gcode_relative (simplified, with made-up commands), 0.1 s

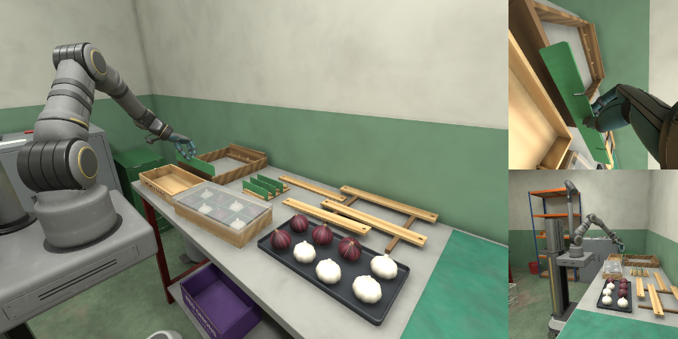R 464 253 888, 6 -49 -87, 100 4 5, 0, tips 13 33 104, 17 44 105, 3 45 105. Base. Camera 43 -596 1204, 62 69 -38, 73 -68 -4

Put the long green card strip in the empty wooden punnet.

G91 G1 X-13.9 Y14.9 Z-2.5
